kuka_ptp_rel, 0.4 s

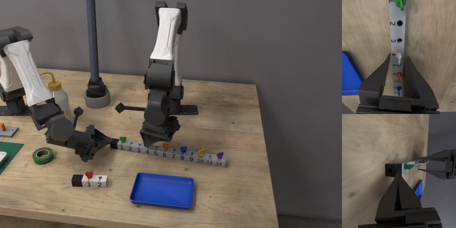R joints 40 29 118 -12 39 52, 281 88 32, -17 88 -45, -8 44 89, 0. L joints 10 1 120 57 90 74, 306 215 46, 1 0 -100, -90 44 -1, 32. Camera 1117 256 710, -82 3 -57, 3 100 1

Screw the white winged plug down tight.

L: PTP_REL {A1 0.00, A2 0.10, A3 -0.14, A4 0.00, A5 0.00, A6 -0.36}
L: GRIP(12.1)
